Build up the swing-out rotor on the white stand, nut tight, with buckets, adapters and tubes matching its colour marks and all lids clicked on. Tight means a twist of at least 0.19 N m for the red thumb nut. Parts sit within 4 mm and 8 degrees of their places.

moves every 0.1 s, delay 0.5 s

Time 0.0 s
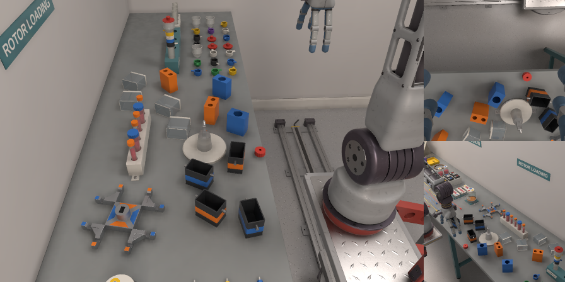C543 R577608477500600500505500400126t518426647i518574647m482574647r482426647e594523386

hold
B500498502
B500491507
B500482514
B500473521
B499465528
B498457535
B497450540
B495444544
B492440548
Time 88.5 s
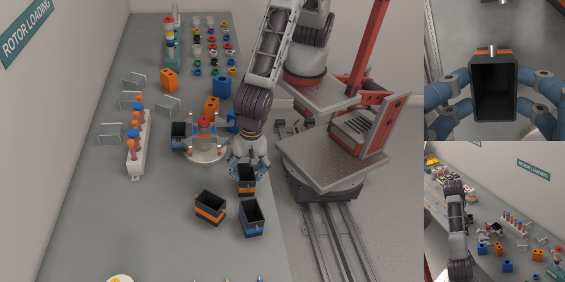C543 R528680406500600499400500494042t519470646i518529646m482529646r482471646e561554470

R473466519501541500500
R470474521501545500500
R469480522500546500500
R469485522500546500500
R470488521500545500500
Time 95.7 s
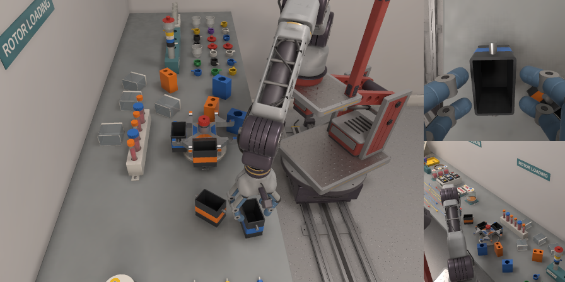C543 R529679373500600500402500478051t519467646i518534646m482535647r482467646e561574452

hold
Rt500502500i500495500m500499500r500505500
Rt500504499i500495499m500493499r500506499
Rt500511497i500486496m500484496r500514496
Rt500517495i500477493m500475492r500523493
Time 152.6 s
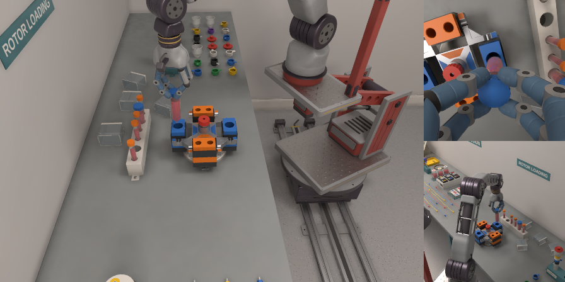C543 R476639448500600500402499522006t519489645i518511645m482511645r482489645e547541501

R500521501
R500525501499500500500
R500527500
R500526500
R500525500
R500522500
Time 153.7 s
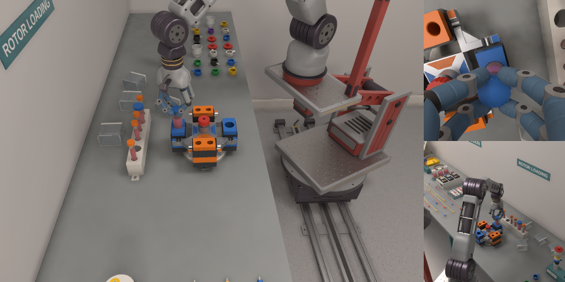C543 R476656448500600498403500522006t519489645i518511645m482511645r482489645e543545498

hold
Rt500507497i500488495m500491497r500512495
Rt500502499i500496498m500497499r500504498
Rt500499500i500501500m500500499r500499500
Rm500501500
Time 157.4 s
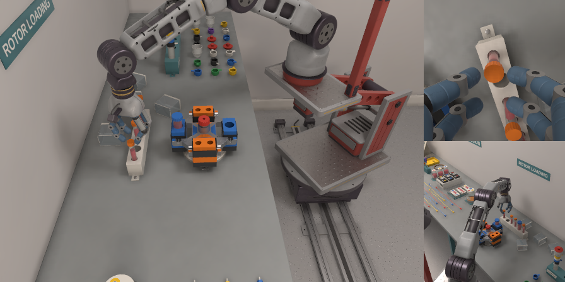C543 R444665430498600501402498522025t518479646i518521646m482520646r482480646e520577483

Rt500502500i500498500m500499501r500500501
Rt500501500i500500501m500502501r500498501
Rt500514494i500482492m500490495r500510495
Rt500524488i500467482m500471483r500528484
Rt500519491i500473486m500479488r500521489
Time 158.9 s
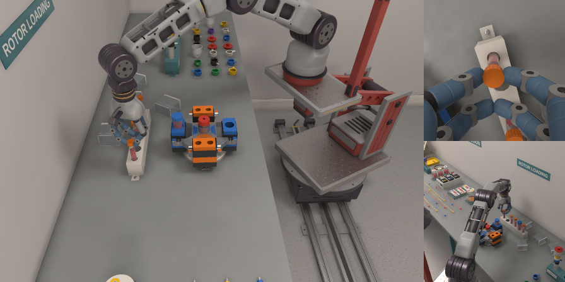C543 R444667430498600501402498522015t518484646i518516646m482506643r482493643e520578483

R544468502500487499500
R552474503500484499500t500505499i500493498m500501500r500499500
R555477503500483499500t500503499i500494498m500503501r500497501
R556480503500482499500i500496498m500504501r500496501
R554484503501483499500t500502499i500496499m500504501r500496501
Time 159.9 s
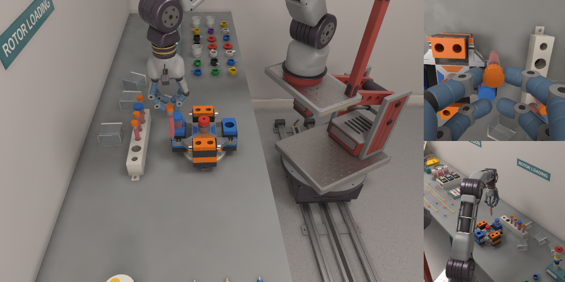C543 R477635431499600500401499485017t518483647i518517646m482510645r482489644e544548491

Rt500504499i500494499m500499500r500500499
R500500499t500503499i500495499m500502501r500498501
Ri500496499m500503501r500496501
Rt500503499m500503501
R500501500t500502500i500497499m500503501r500497501
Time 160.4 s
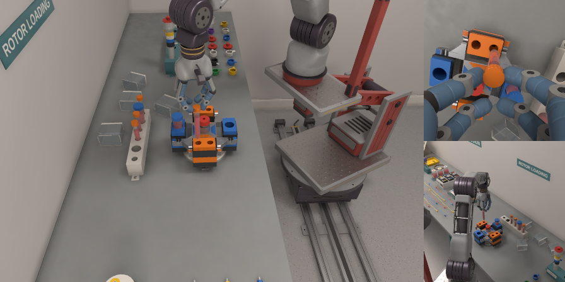C543 R491638432499600501405500470016t518484647i518516646m482509645r482490645e554540495

R500507500501500501500
R500514500501500502500t500502499i500498499
R500521500m500501500r500499500
R500525501
R499527500m500501500
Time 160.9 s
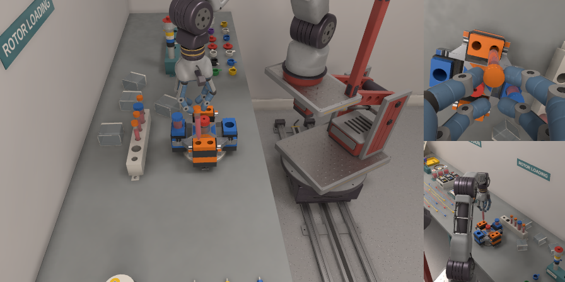C543 R492638432500600501405500470017t518483647i518517647m482511646r482487645e554540495

R499526500
R500524500
R500520500
R500515500i500497499m500499500
R500510500i500496499
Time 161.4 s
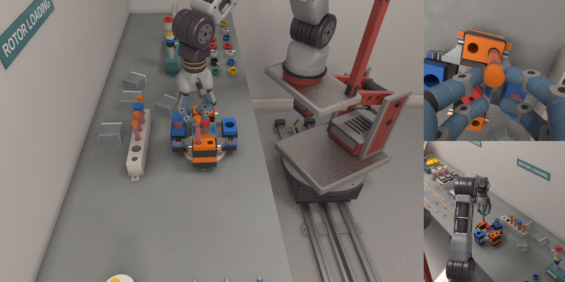C543 R491648432498600502405499470018t518483647i518517647m482513646r482486646e553542493

R500505500r500501500
hold
Ri500497499r500500501
Rm500501500r500499500
Ri500498500
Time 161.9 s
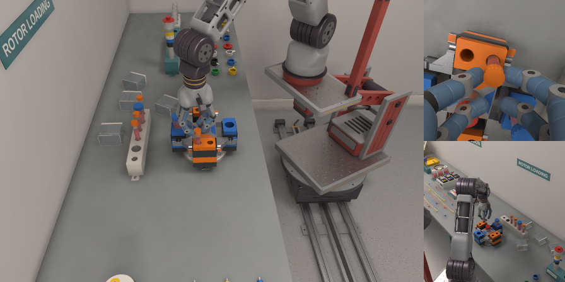C543 R491659432498600501405499470018t518483647i518517647m482513646r482486646e549545489

Rt500501500i500499500m500501500r500500499
Rt500499500i500500499
Ri500501500
Rt500499500i500501500m500501500r500499501
Rt500499500i500501500r500498501
Rt500497500i500503500m500503500r500496500
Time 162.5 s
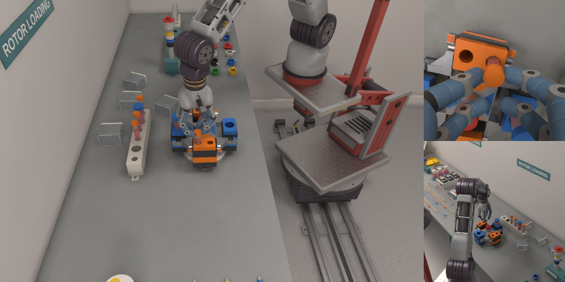C543 R491659432498600501405498470018t518483647i518517647m482513646r482486646e549546489

Rt500496500i500505500m500507500r500494500
Ri500504500m500507500r500494500
Ri500502500
R500498500
R500491500t500497500i500503500m500504501r500496501
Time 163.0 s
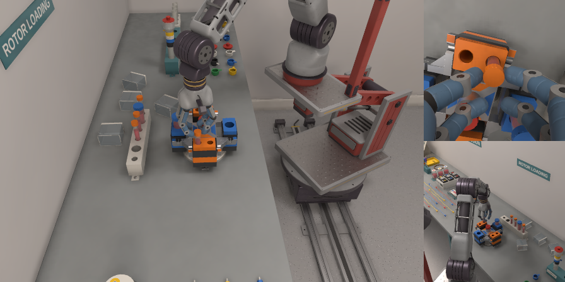C543 R491659432498600501405498470021t518481647i518518647m482514646r482485646e549546489

R497482501500501500500
R484477504500505500500i500502500m500503500
R468477507500509500500r500499500
R456483510500513499500
R450491512499515499500
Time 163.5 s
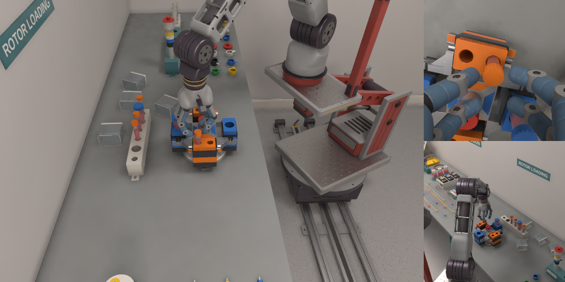C543 R491659432498600501405498470029t518478647i518523647m482522646r482478646e549546489

R447497513499516499500
R447499512500516500500
R448503511500515500500
R452505511500514500500
R457510510500513500500
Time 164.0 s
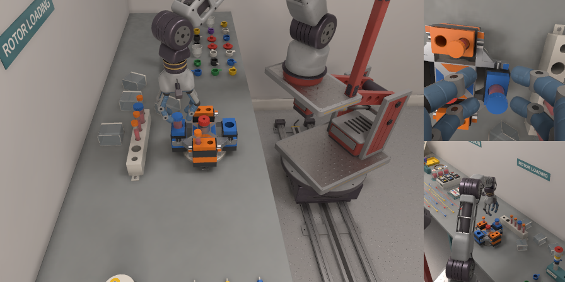C543 R477648436499600501401499485034t518475647i518525647m482525646r482475647e545547492

R464514508499511500500
R477518505499507500500
R491518502
R498511500
R500504500
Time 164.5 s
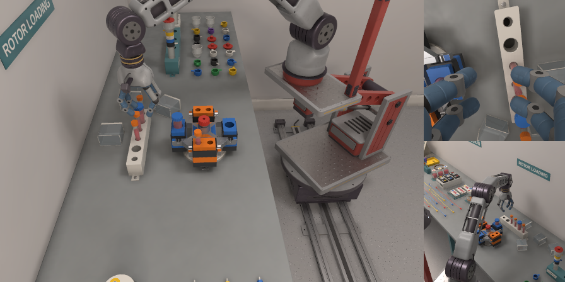C543 R449649442501600501401500513034t518475647i518525647m482525646r482475647e528560492

hold
hold
R500506500
R500512499t500503500i500498500m500499500r500502500
R500517499501500500500t500505500i500495500m500495500r500505500
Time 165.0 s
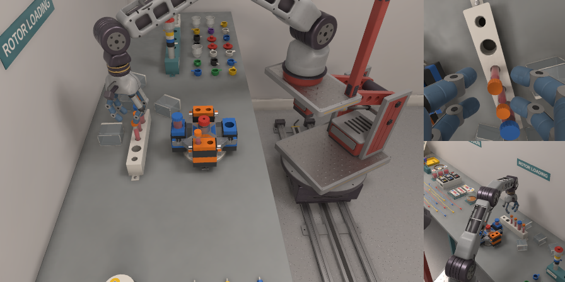C543 R441657444501600500402501521034t518475647i518525647m482525646r482475647e519570491

R500519500
R500518500t500504499i500496499m500496499r500505499
R500513500t500501500i500499500m500498500r500501500
R500507500
R500503500
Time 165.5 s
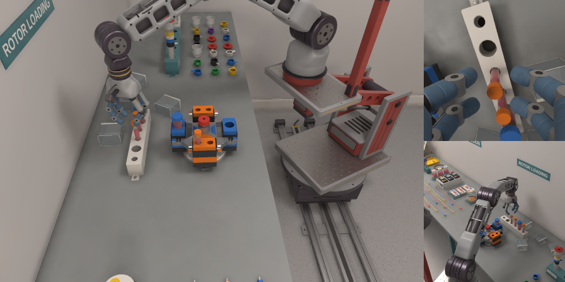C543 R441660444501600500402501521031t518477647i518524647m482525646r482476647e519571491

hold
Rt500503500i500498500m500499500r500502500
Rt500502500r500501500
Rt500510496i500487495m500487496r500514495
Rt500502500i500499500m500499500r500502500
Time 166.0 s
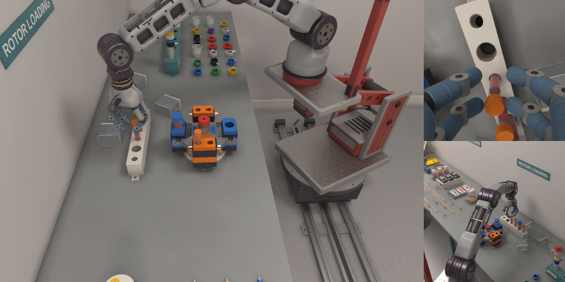C543 R441667444501600501402500521024t518480647i518520647m482520646r482480647e518574490

Rt500501500i500499500m500499500r500502500
Rt500508497i500489496m500485494r500515494
Rt500498500i500501501m500498500r500501500
Rm500499501
hold
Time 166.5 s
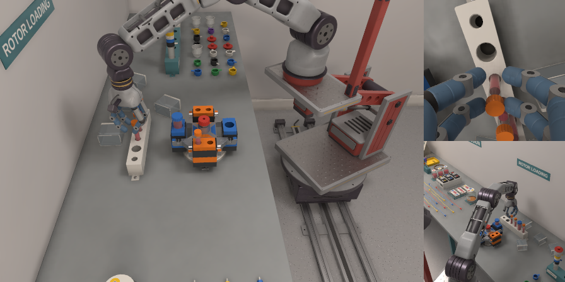C543 R441667444501600501402500521010t518487645i518513645m482517646r482484646e518574490

R500498500t500498501
R500491500m500498500
R501480500m500497500r500502500
R502468501
R505461502m500497499
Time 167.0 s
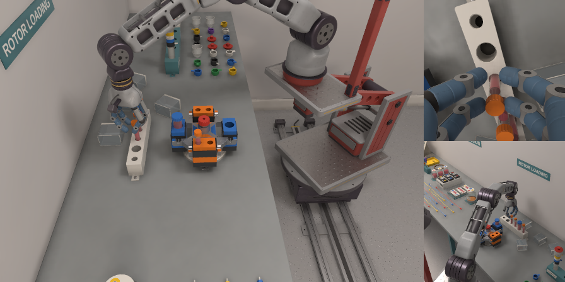C543 R441667444501600501402500521013t518485646i518514646m482517647r482483647e518574490

R518462508r500503499
R533469514
R542473518
R545478519500500500500r500504499
R547479520m500497498
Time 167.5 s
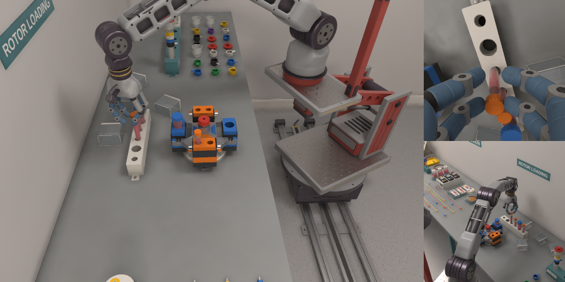C543 R442657444500600501402500521016t518484646i518516646m482517648r482483647e519570491

R548481521r500504498
R547483520
R545485519500501500500
R543490518m500496499r500504499
R538496517
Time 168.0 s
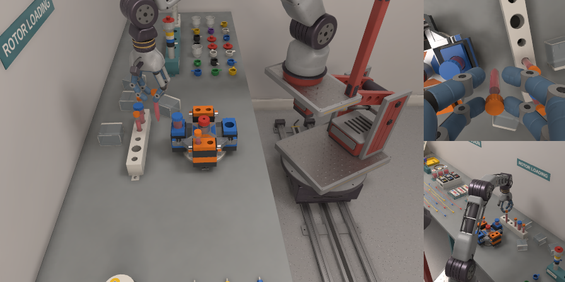C543 R461641452500600500402500521016t518484646i518516646m482517647r482483647e535550499

R525507511
R512513505
R503511501m500495499
hold
hold
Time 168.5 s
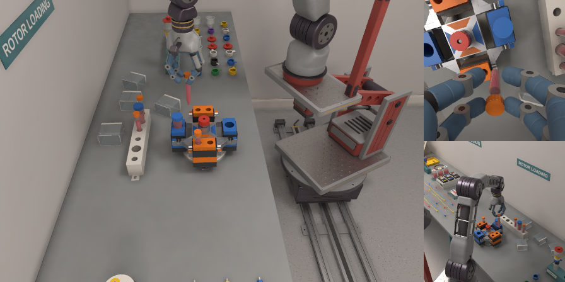C543 R485634463499600500402499522016t518484646i518516646m482517646r482483647e556533511

Rr500505499
hold
Rr500505498
hold
R500501500r500505498
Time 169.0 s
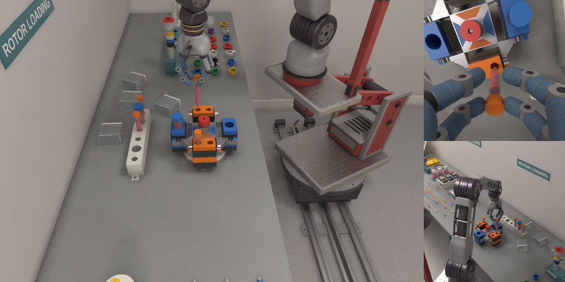C543 R490638465500600500402500522016t518484646i518516646m482517647r482483647e560531513

R500507499500500499500
R500515499m500495498
R499521499
R500524500m500494498
R500526500
